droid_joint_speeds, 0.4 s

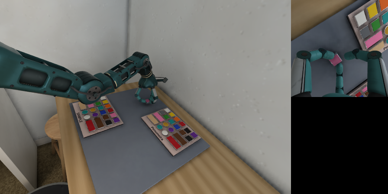R joints -19 46 60 -5 -72 162, 644 145 25, 1 -29 -96, -84 -52 15, 30, tips 0 -24 136, 19 11 135, -20 12 136. Torso joints 594. Base. Camera 283 -324 476, 47 66 -58, 86 -50 12

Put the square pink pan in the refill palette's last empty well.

[0.06, 0.03, 0.12, 0.04, -0.14, -0.07, 0.83, 0.000, 0.004, 0.000, -0.003, -0.003, 0.001, 0.000, 0.000, 0.000, 0.000, 0.000, 0.000, 0.000]
